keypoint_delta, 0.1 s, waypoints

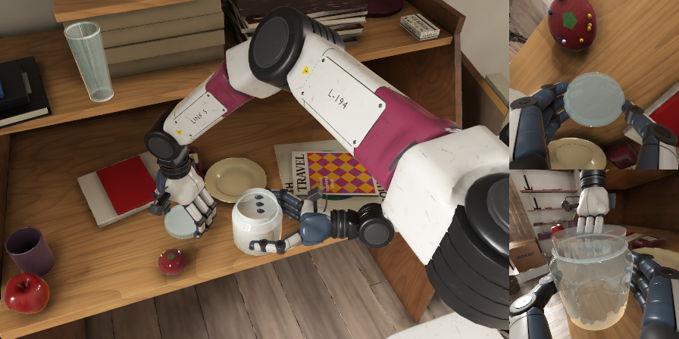R 5 747 588, -99 10 12, 12 0 99, 94, tips 0 -58 145, 23 54 147, 0 54 147, -23 54 147. L -158 763 617, 0 100 -1, -89 0 46, 80, tips 0 49 145, 23 -44 147, 0 -49 147, -23 -42 147. Camera 1477, -1 71 71, 100 1 0

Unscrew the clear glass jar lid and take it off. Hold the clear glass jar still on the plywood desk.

R500501499501501516499502487t500542496i500479500m500479500r500480500 L501513499511500494486501508t500460491i500523497m500523498r500522497
